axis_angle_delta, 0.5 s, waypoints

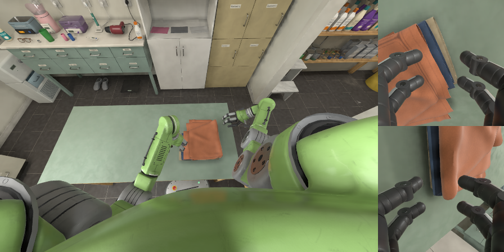R 452 -354 103, 12 68 -73, 14 71 69, 41, tips 18 -29 147, 18 28 147, -18 29 146, -18 -29 147. L 342 7 151, -3 -5 -100, 57 82 -6, 44, tips 18 30 147, 18 -30 147, -18 -30 146, -18 30 146. Base. Head -12 63. Camera 95 -15 871, 44 -9 -89, -20 -98 0

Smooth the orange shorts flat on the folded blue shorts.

right position: 0.0 0.0 0.0; gripper: 4.2; thumb: 0.0 0.0 0.0; index: 0.0 0.1 0.0; middle: 0.0 0.0 0.0; ring: 0.0 0.0 0.0
left position: 3.2 11.2 -1.9; rotation: 0.17 -0.11 -0.98 16.1; thumb: 0.0 0.0 0.0; index: 0.0 -0.1 0.0; middle: 0.0 0.0 0.0; ring: 0.0 0.0 0.0
base: 0.0 0.0 0.0
